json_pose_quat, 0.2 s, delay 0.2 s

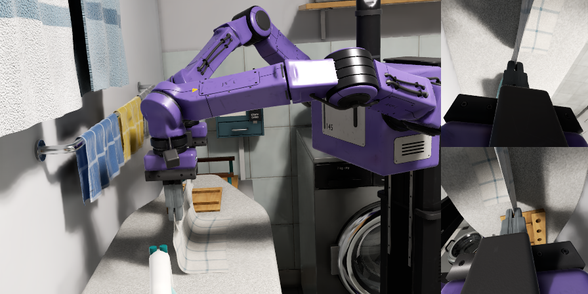R 537 -37 266, 0 0 -100, 92 -40 0, 3. L 639 206 265, 0 0 -100, -92 39 0, 3. Base. Camera 852 1120 612, -32 -92 -23, -94 34 -7
{"right": {"position": [0.537, -0.037, 0.266], "rotation": [0.002, -0.835, -0.550, 0.000], "gripper": 0.003}, "left": {"position": [0.639, 0.206, 0.265], "rotation": [0.000, 0.553, -0.833, 0.000], "gripper": 0.003}, "base": [0.000, 0.000, 0.000]}

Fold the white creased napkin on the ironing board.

{"right": {"position": [0.567, -0.050, 0.233], "rotation": [0.000, -0.835, -0.550, -0.001], "gripper": 0.006}, "left": {"position": [0.670, 0.193, 0.233], "rotation": [-0.002, 0.553, -0.833, 0.001], "gripper": 0.006}}
